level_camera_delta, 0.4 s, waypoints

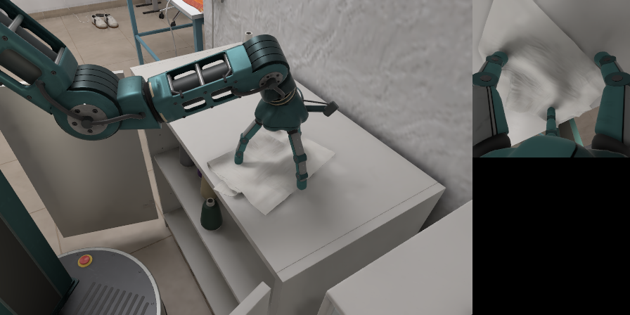R 92 468 511, 4 100 -9, -56 -5 -83, 148, tips 0 -84 152, 72 42 152, -71 41 153. Camera 1287, 1 67 74, 100 -1 0

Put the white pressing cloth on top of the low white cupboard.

R489504536500464501499t500500500i500500500m500500500
